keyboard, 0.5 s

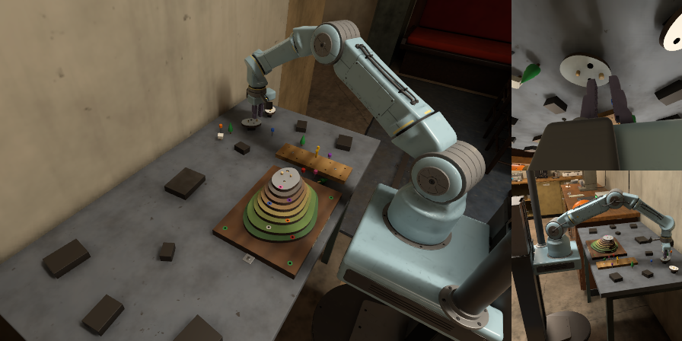R 29 585 1031, 1 100 0, 78 0 62, 17. Base. Camera 1445, 3 64 77, 100 -5 0

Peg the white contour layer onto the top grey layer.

> d1 f13
